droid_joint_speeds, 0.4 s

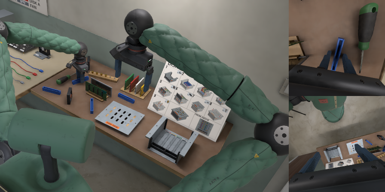R joints 132 29 -75 112 -41 105 -86, 425 2 484, 0 0 -100, 0 100 0, 110. L joints -39 131 14 92 124 -60 -5, 777 589 20, 0 0 -100, 29 96 0, 36. Torso joints 504. Base. Camera -243 -410 1034, 70 37 -61, 55 -82 13

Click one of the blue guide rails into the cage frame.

[0.00, 0.00, 0.00, 0.00, 0.00, 0.00, 0.00, 0.00, 0.00, 0.00, 0.00, 0.00, 0.00, 0.00, 0.00, 1.00, 0.000, 0.000, 0.000, 0.000]
